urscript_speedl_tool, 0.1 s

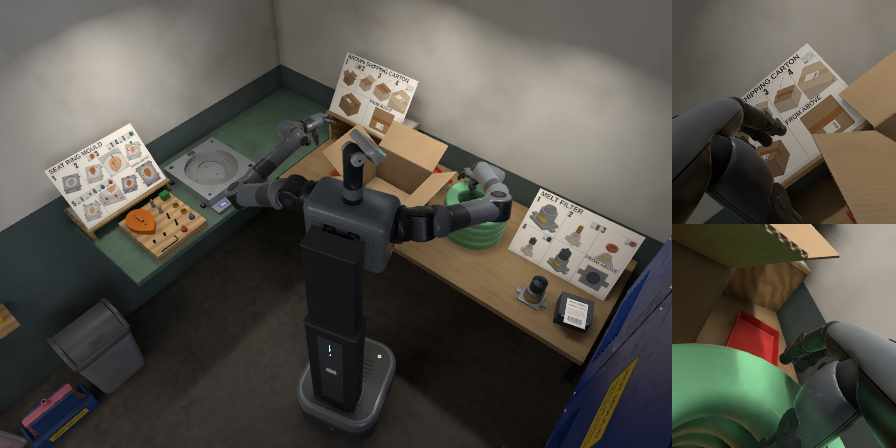R 555 1520 1538, -4 99 15, -28 -16 95, 91, tips 17 -7 123, 28 99 125, 6 104 125, -17 100 121. L -76 1347 1718, 36 85 38, -59 52 -62, 96, tips 17 13 122, 29 -106 123, 6 -107 125, -18 -107 121. Base. Camera 1694, -1 75 66, 100 2 0

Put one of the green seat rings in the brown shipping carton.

speedl(in_tool([0.001, -0.005, 0.024, 0.00, 0.00, 0.00]), a=5) # right
rq_move(24) # right
set_thumb([-0.010, -0.066, -0.019]) # right
set_index([-0.001, 0.030, -0.010]) # right
set_middle([0.000, -0.032, -0.010]) # right
set_ring([0.000, 0.000, 0.000]) # right
speedl(in_tool([0.000, 0.000, 0.000, 0.00, 0.00, 0.00]), a=5) # left
rq_move(0) # left
set_thumb([0.000, 0.000, 0.000]) # left
set_index([0.000, 0.000, 0.000]) # left
set_middle([0.000, 0.000, 0.000]) # left
set_ring([0.000, 0.000, 0.000]) # left
set_base([0.000, 0.000, 0.00])
